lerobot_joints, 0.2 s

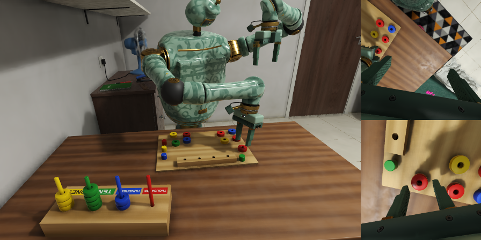R joints 91 14 -89 89 -143 117 125, 495 -47 53, 0 -13 -99, -100 0 0, 45. L joints 131 43 -84 118 -105 128 -147, 381 168 326, 0 0 -100, 0 100 0, 110. Torso joints 216. Camera 996 -588 477, -81 42 -42, 48 87 -5
{"right_j1.pos": 90.8, "right_j2.pos": 14.2, "right_j3.pos": -88.7, "right_j4.pos": 88.6, "right_j5.pos": -142.8, "right_j6.pos": 116.9, "right_j7.pos": 125.3, "right_grip.pos": 41, "left_j1.pos": 131.4, "left_j2.pos": 43.3, "left_j3.pos": -84.0, "left_j4.pos": 117.7, "left_j5.pos": -105.1, "left_j6.pos": 128.1, "left_j7.pos": -146.8, "left_grip.pos": 100, "t1.pos": 216.3}

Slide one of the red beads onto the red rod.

{"right_j1.pos": 90.7, "right_j2.pos": 14.3, "right_j3.pos": -88.6, "right_j4.pos": 88.6, "right_j5.pos": -142.9, "right_j6.pos": 116.7, "right_j7.pos": 125.3, "right_grip.pos": 41, "left_j1.pos": 131.4, "left_j2.pos": 43.4, "left_j3.pos": -84.0, "left_j4.pos": 117.7, "left_j5.pos": -105.1, "left_j6.pos": 128.0, "left_j7.pos": -146.8, "left_grip.pos": 100, "t1.pos": 216.3}
